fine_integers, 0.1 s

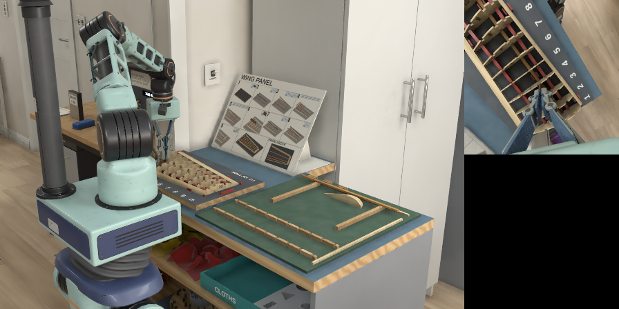R 433 449 76, 0 0 -100, -94 34 0, 2. Base. Camera -592 -1081 701, 62 72 -33, 76 -65 -1
43340,44869,7647,-18011,25696,44,192,0,0,0

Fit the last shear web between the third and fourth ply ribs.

43327,44869,7319,-19864,24293,48,0,8,4,0
